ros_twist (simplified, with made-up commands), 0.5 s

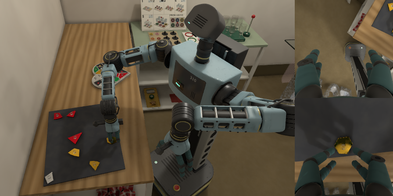R 458 -116 43, -6 3 -100, -47 -88 0, 41, tips 19 -29 131, 19 28 131, -19 28 131, -19 -28 131. L 406 246 285, 0 0 -100, 0 -100 0, 112, tips 19 66 131, 19 -66 131, -19 -66 131, -19 66 131. Base. Camera 754 520 995, -44 -56 -70, -81 58 4

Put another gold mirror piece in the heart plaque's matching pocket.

right_twist: {linear: {x: 0.003, y: -0.001, z: -0.034}, angular: {x: 0.00, y: 0.00, z: 0.00}}
right_gripper: {position: 0.014}
right_thumb: {thumb_x: 0.000, thumb_y: 0.023, thumb_z: -0.002}
right_index: {index_x: 0.000, index_y: -0.024, index_z: -0.002}
right_middle: {middle_x: 0.000, middle_y: -0.024, middle_z: -0.002}
right_ring: {ring_x: 0.000, ring_y: 0.023, ring_z: -0.002}
left_twist: {linear: {x: 0.000, y: 0.000, z: 0.000}, angular: {x: 0.00, y: 0.00, z: 0.00}}
left_gripper: {position: 0.112}
left_thumb: {thumb_x: 0.000, thumb_y: 0.000, thumb_z: 0.000}
left_index: {index_x: 0.000, index_y: 0.000, index_z: 0.000}
left_middle: {middle_x: 0.000, middle_y: 0.000, middle_z: 0.000}
left_ring: {ring_x: 0.000, ring_y: 0.000, ring_z: 0.000}
cmd_vel: {linear: {x: 0.000, y: 0.000}, angular: {z: 0.000}}
